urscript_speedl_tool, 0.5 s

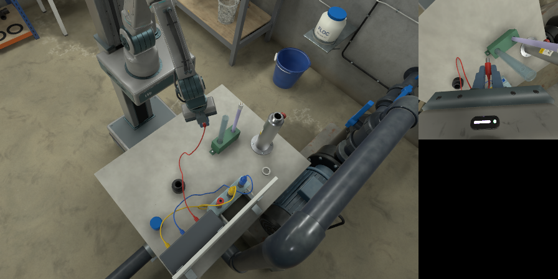R 43 847 511, 23 97 3, 95 -23 21, 12. Base. Camera 1867, 7 88 46, 100 -7 0

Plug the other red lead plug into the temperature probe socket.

speedl(in_tool([-0.227, -0.063, -0.043, 0.00, -0.49, -0.43]), a=5)
rq_move(255)
set_base([0.000, 0.000, 0.000])
